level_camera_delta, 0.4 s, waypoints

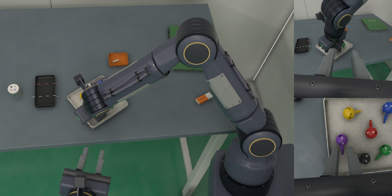R -88 1060 604, -14 92 36, 76 -14 64, 15. L -58 883 380, 12 27 95, 99 8 -14, 30. Camera 1091, 7 84 53, 100 -9 0

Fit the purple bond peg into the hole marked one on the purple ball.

R501492500500500500485 L501501501500500501500
